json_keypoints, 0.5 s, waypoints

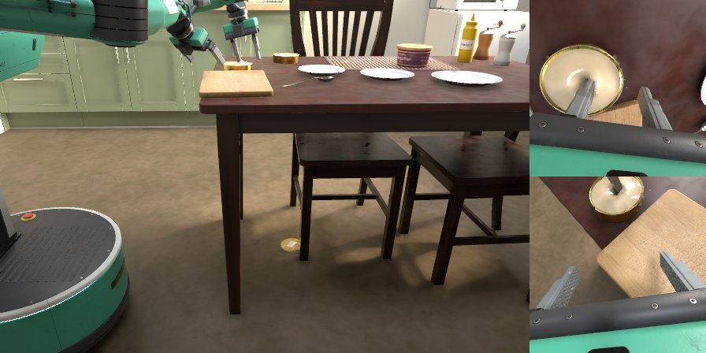R 574 244 812, 38 60 -71, 84 -54 -1, 110. L 708 364 797, 23 -5 -97, 94 -24 24, 58. Camera 712 -1059 1021, 3 90 -43, 100 -4 0
{"right": {"points": [528.8, 172.0, 897.1, 518.9, 278.7, 812.6, 628.7, 209.2, 811.9]}, "left": {"points": [679.8, 371.0, 913.4, 744.7, 355.2, 806.3, 671.1, 373.8, 787.5]}}

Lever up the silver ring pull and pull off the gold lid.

{"right": {"points": [527.9, 170.7, 897.0, 518.1, 277.4, 812.4, 627.8, 207.8, 811.8]}, "left": {"points": [679.5, 370.7, 922.9, 744.2, 354.9, 815.7, 670.6, 373.6, 797.1]}}
